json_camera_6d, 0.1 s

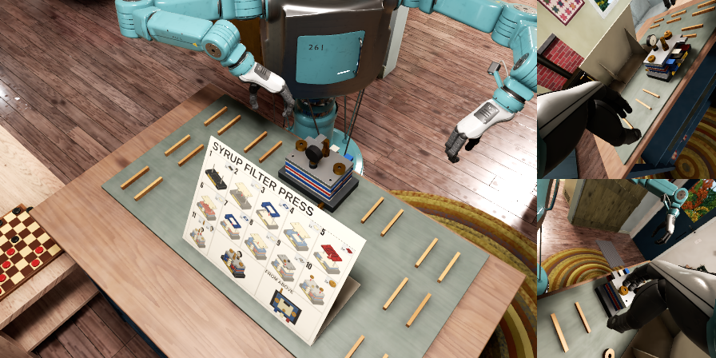R 6 -182 1159, 4 62 78, 96 19 -20, 66, tips 15 6 124, 24 87 126, 7 87 126. L 445 -66 1046, 3 61 79, 87 -41 28, 34, tips 15 -22 124, 21 -71 125, 4 -71 125. Base. Camera 1012, -3 -61 -79
{"right": {"position": [0.006, -0.182, 1.159], "rotation": [0.278, -0.759, 0.589, 0.960, 0.194, -0.203], "gripper": 0.066, "thumb": [0.015, 0.006, 0.124], "index": [0.024, 0.087, 0.126], "middle": [0.007, 0.087, 0.126]}, "left": {"position": [0.445, -0.066, 1.046], "rotation": [-0.501, -0.677, 0.540, 0.865, -0.414, 0.283], "gripper": 0.034, "thumb": [0.015, -0.022, 0.124], "index": [0.021, -0.071, 0.125], "middle": [0.004, -0.071, 0.125]}, "base": [0.000, 0.000, 0.000]}

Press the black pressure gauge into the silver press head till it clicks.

{"right": {"position": [-0.014, -0.197, 1.173], "rotation": [0.471, -0.705, 0.530, 0.881, 0.351, -0.317], "gripper": 0.065, "thumb": [0.015, 0.007, 0.124], "index": [0.024, 0.086, 0.126], "middle": [0.007, 0.087, 0.126]}, "left": {"position": [0.445, -0.066, 1.046], "rotation": [-0.501, -0.676, 0.540, 0.865, -0.415, 0.283], "gripper": 0.034, "thumb": [0.015, -0.022, 0.124], "index": [0.021, -0.071, 0.125], "middle": [0.004, -0.071, 0.125]}, "base": [0.000, 0.000, 0.000]}
